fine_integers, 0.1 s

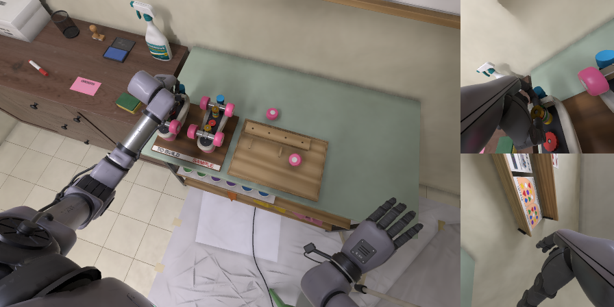R 444 -255 299, 75 -49 -44, 58 16 80, 96, tips 15 -12 123, 26 105 124, 5 106 125, -16 106 122, -40 102 103. L 509 476 157, -1 1 -100, -89 -45 1, 10, tips 15 -28 108, 22 -62 109, 5 -44 65, -12 -41 57, -27 -39 52. Base. Head 33 69. Camera 207 30 869, 30 20 -93, 54 -84 0
44371,-25513,29869,15260,13643,3356,9600,1504,-1199,12309,2592,10544,12443,500,10621,12529,-1610,10621,12173,-3973,10204,10317,50869,47582,15681,-26763,16444,175,960,1466,-2821,10798,2225,-6194,10914,500,-4368,6455,-1156,-4084,5711,-2749,-3908,5223,0,0,0,5745,12011

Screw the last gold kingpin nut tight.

44381,-25532,29891,15259,13625,3341,9600,1500,-1193,12310,2591,10539,12445,500,10616,12531,-1610,10615,12175,-3972,10200,10320,51022,47532,15681,-22510,21980,-76,0,1612,-3497,10572,2133,-5574,10685,500,-4445,6292,-1141,-4082,5712,-2740,-3973,5112,4,1,0,5719,12002
